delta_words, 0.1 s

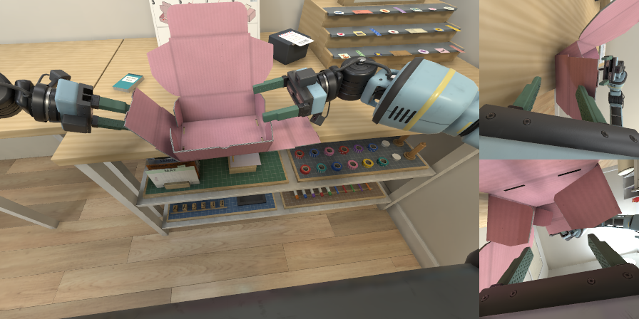R 53 262 360, -97 18 -15, 15 0 -99, 94. L -249 288 332, 80 52 30, 58 -80 -16, 60. Base. Camera 1161, 0 80 60, 100 0 0

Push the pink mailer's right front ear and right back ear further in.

R up 1 open 5 L right 0
